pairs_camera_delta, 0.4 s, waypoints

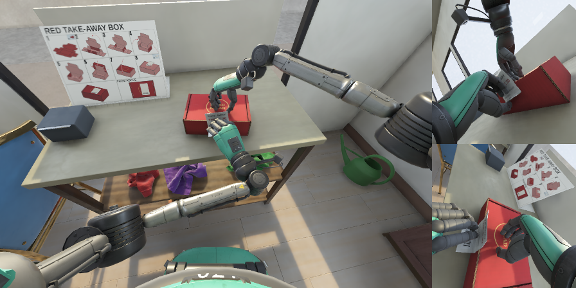R 24 -129 579, -1 60 80, -93 -31 22, 30, tips 15 25 124, 21 70 125, 5 70 125, -12 71 122, -27 73 109. L 16 -47 554, -39 -26 88, 25 89 38, 19, tips 15 -28 125, 21 -62 126, 4 -62 126, -13 -63 121, -28 -65 109. Base. Head 0 45. Camera 1287, 0 -62 -79

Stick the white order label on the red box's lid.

R: position x=+31 y=-11 z=-47 rotation rx=+0.2 ry=+0.7 rz=+3.7 grip=+3 thumb thumb_x=+1 thumb_y=-2 thumb_z=+1 index index_x=+0 index_y=+0 index_z=+0 little little_x=+0 little_y=+0 little_z=+0 | L: position x=-9 y=+0 z=-19 rotation rx=-1.5 ry=+0.7 rz=+0.1 grip=+1 thumb thumb_x=+0 thumb_y=+0 thumb_z=+0 middle middle_x=+0 middle_y=+0 middle_z=+0 ring ring_x=+0 ring_y=+0 ring_z=+0 little little_x=+0 little_y=+0 little_z=+0
